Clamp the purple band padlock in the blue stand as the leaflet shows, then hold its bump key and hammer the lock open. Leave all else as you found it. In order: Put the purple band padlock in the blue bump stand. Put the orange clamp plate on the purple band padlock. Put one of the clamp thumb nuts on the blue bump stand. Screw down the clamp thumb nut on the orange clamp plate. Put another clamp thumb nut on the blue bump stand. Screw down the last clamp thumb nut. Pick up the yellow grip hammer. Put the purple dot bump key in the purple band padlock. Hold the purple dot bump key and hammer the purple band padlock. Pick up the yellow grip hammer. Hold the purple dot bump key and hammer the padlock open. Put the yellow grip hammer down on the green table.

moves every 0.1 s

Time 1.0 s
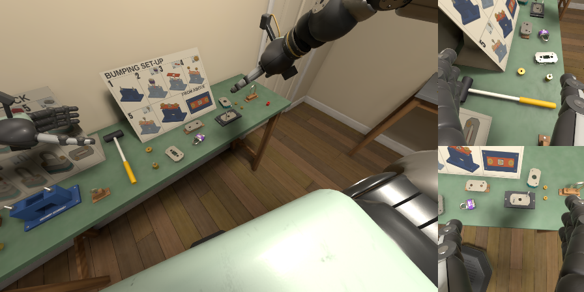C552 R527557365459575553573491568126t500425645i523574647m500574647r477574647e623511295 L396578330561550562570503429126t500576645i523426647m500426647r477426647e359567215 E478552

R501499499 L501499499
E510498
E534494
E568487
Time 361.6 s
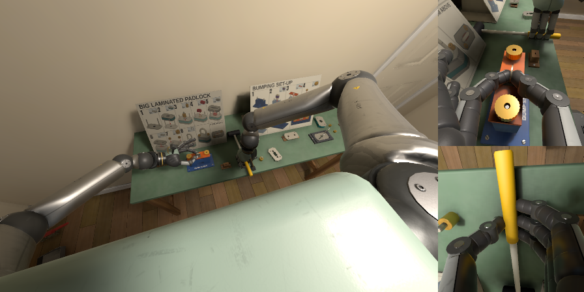C558 R538681337510599502404510473011t500485645i523514646m500514647r477514647e590564333 L473661337589534530531503405000t500508644i523423645m500495646r477422645e380600251 E484558

R500502499502503498500
R500502499502503498500
R500502498501502498500
R500501498501501499500
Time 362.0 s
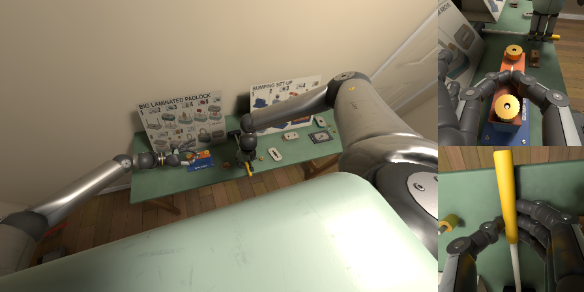C558 R538682337513599504404514477011t500485645i523514646m500514647r477514647e588565334 L473661337589534530531503405000t500508644i523423645m500495646r477422645e380600251 E484558

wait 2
Rt500517492i500493497m500488495r500490496
Rt500506498i500498500m500496499r500497499
Rt500499500i500501500m500501500r500501500
hold
Ri500501500m500501500r500501500
Rt500499500i500501500m500501500
Rt500497500i500503500m500503500r500503500
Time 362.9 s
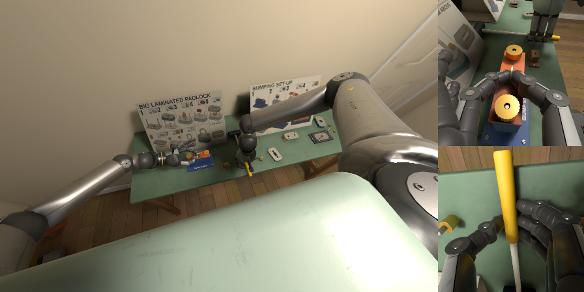C558 R538682337513599505404514477015t500482645i523516646m500516647r477517647e587565334 L472661337589534530531503405000t500508644i523423645m500495646r477422645e380600251 E484558

Rt500493499i500507500m500508499r500507499
Ri500506500m500509499
Rt500496500i500503501m500506500r500504500
Ri500501500m500501500r500501500
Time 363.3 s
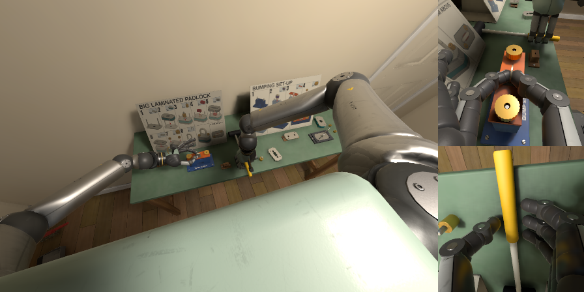C558 R538682337513599505404514477028t500477645i523521646m500523646r477523647e587565334 L473661337589534530531503405000t500508644i523423645m500495646r477422645e380600251 E484558

hold
R500498499i500501500
R500490499m500499500
R500483499
R501487499 Lt500487493i500501501m500526484r500501500
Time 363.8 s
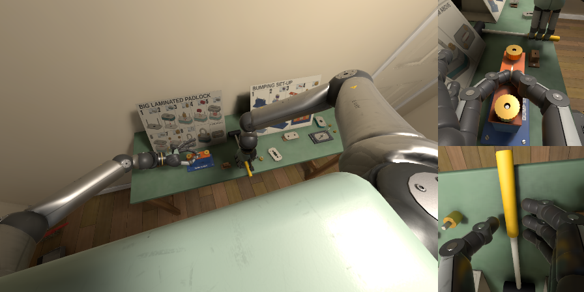C558 R538678337513599505404514477028t500476645i523522646m500522646r477523647e588563334 L473661337589534530531503405000t500508644i523423645m500495646r477422645e380600251 E484558

R501494499 Lt500490495m500522488
Lt500488494m500525485
Lt500485493m500528483
R499500500t500502500i500499500m500499500r500498500e495499502 Lt500482490i500499500m500532479r500499500
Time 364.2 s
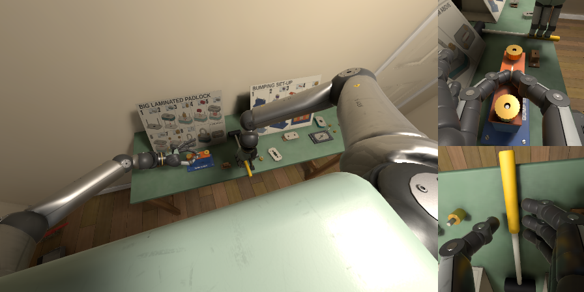C558 R538677337513599505404514477028t500476645i523522646m500522646r477523647e589563334 L473661337589534530531503405000t500508644i523423646m500495646r477423645e380600251 E484558

R498499508r500499500e495496503 Lt500481489m500533477
R495498518499500502500t500507498i500497499m500497499r500497499e496496502
R493498527499500503500t500502500i500498500m500498500r500498500
R492498534499499503500t500504499r500498500
